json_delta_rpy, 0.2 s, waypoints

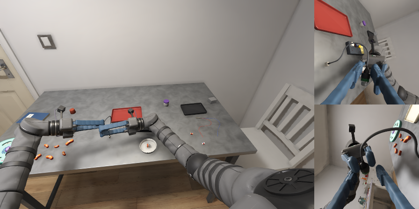R 629 -63 134, 14 98 12, 42 5 -91, 45. L 658 -63 152, -3 -94 -33, -55 -26 79, 19. Camera 95 -44 641, 69 -41 -60, -51 -86 0

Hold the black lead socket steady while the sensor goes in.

{"right": {"position": {"x": -0.5, "y": -0.9, "z": 0.0}, "grip": 0.43}, "left": {"position": {"x": 0.0, "y": 0.2, "z": -0.4}, "grip": 0.00}}
